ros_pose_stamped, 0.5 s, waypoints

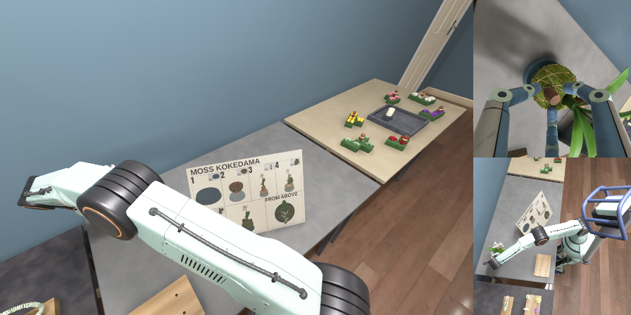R 635 191 123, 17 -43 -88, -16 -90 41, 44, tips 0 -28 146, 24 14 147, -29 16 146. Base. Camera 31 154 765, 54 -49 -68, -67 -74 0
pose: {position: {x: 0.6355, y: 0.1913, z: 0.1228}, orientation: {x: 0.969, y: -0.062, z: 0.101, w: 0.218}}
gripper: {position: 0.0436}
thumb: {thumb_x: 0.0000, thumb_y: -0.0284, thumb_z: 0.1461}
index: {index_x: 0.0242, index_y: 0.0142, index_z: 0.1467}
middle: {middle_x: -0.0286, middle_y: 0.0165, middle_z: 0.1465}
base: {forward: 0.0000, left: 0.0000, turn_left: 0.000}

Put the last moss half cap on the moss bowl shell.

pose: {position: {x: 0.6348, y: 0.2199, z: 0.1728}, orientation: {x: 0.969, y: -0.062, z: 0.101, w: 0.217}}
gripper: {position: 0.0410}
thumb: {thumb_x: 0.0000, thumb_y: -0.0288, thumb_z: 0.1461}
index: {index_x: 0.0244, index_y: 0.0148, index_z: 0.1467}
middle: {middle_x: -0.0246, middle_y: 0.0144, middle_z: 0.1465}
base: {forward: -0.0003, left: 0.0000, turn_left: 0.000}
